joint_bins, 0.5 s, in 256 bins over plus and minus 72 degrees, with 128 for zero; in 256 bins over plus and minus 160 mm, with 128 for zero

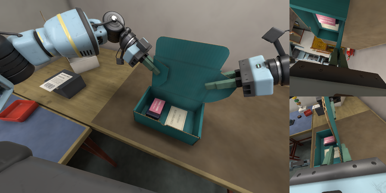R joints 131 60 -89 114 -58 46 -30, 515 -130 173, 20 79 -58, 97 -25 0, 24. L joints 129 34 -91 81 -36 66 -67, 558 45 162, -20 -80 -57, 97 -24 -1, 5. Torso joints 318. Base. Head 13 48. Camera 218 17 396, 65 15 -75, 22 -98 0

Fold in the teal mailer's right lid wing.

128 134 130 129 129 135 125 126 128 128 128 128 128 128 128 0 128 128 128 128 128 128
